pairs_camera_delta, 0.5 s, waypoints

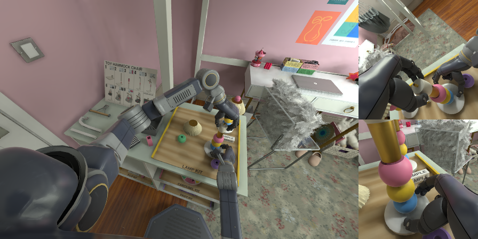R 210 170 700, -29 1 96, 87 -42 26, 58, tips 20 11 124, 23 82 125, 7 88 125, -10 40 64, -21 39 58. L 200 30 572, 0 66 75, -95 -23 20, 29, tips 15 -24 124, 24 -67 125, 7 -68 125, -10 -40 66, -22 -39 59. Base. Camera 678, 1 -66 -75

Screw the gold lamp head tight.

R: position x=-1 y=+4 z=+4 rotation rx=-0.3 ry=+0.5 rz=-0.1 grip=+2 thumb thumb_x=-5 thumb_y=-4 thumb_z=+0 index index_x=+0 index_y=-1 index_z=+0 middle middle_x=-1 middle_y=-1 middle_z=+0 ring ring_x=+0 ring_y=+0 ring_z=-1 little little_x=+0 little_y=+0 little_z=-1 | L: position x=+0 y=-1 z=+1 rotation rx=-0.6 ry=+10.9 rz=+12.3 grip=-18 thumb thumb_x=+2 thumb_y=-25 thumb_z=-8 index index_x=-2 index_y=+12 index_z=-3 middle middle_x=-1 middle_y=+13 middle_z=-5 ring ring_x=+0 ring_y=+0 ring_z=-4 little little_x=+1 little_y=+0 little_z=-4 | base forward=+0 left=+1 turn_left=+0.0
